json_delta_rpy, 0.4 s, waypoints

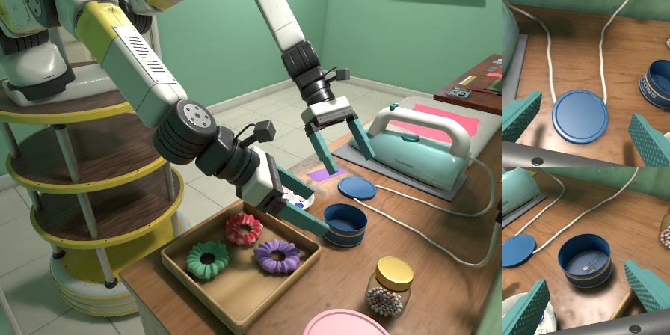R 913 23 63, 53 60 -60, 75 -66 0, 91. L 878 222 63, 72 -17 -67, -22 -97 0, 106. Camera 1147 -381 431, -59 61 -53, 72 69 1

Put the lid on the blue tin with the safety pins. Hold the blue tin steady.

{"right": {"position": {"x": 25.8, "y": 27.0, "z": -34.4}, "rotation": {"roll": -0.5, "pitch": 0.2, "yaw": -0.5}}, "left": {"position": {"x": 23.2, "y": -2.6, "z": -32.5}, "rotation": {"roll": -0.1, "pitch": 0.1, "yaw": 0.5}}}
